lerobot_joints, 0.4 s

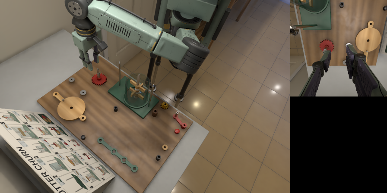R joints -18 115 72 98 -118 -103 21, 593 -275 232, 0 0 -100, 95 -30 0, 32. Torso joints 619. Base. Camera 1026 50 807, -54 -11 -84, -36 93 11
{"j1.pos": -18.2, "j2.pos": 115.1, "j3.pos": 71.8, "j4.pos": 97.5, "j5.pos": -118.0, "j6.pos": -103.1, "j7.pos": 20.9, "grip.pos": 27, "t1.pos": 618.7, "forward.pos": 0.0, "left.pos": 0.0, "turn_left.pos": 0.0}

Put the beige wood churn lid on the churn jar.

{"j1.pos": -9.3, "j2.pos": 112.3, "j3.pos": 79.4, "j4.pos": 88.9, "j5.pos": -112.5, "j6.pos": -100.3, "j7.pos": 23.9, "grip.pos": 34, "t1.pos": 619.2, "forward.pos": 0.1, "left.pos": -0.2, "turn_left.pos": 0.0}
